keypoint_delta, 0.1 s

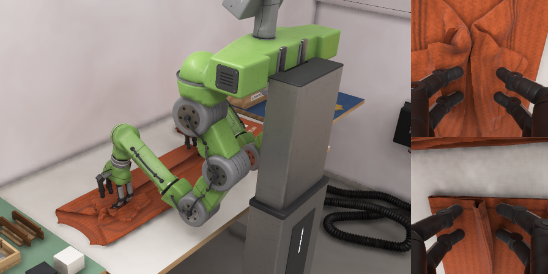R 26 951 1817, -15 98 12, 77 19 -61, 40, tips 18 -28 146, 18 29 146, -18 29 146, -18 -29 146. L -249 934 1405, -19 97 15, -76 -24 60, 40, tips 18 28 147, 18 -28 146, -18 -29 146, -18 28 147. Base. Camera 1776, 3 44 90, 100 -6 0

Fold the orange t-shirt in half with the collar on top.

R499500499516506490510497495t500499500i500500500m500500500r500500500 L499493502506503496499499501t500501500i500500500m500500500r500500500 B500500500
